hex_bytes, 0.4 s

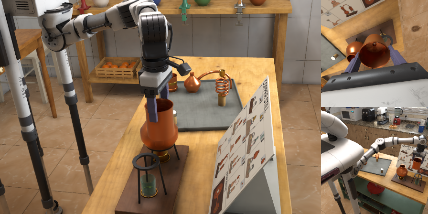R -35 499 907, 0 100 1, -35 1 -94, 75. Base. Camera 1592, -3 48 88, 100 6 0

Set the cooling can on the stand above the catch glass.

6B7A089757EA7FD7FF646800800800
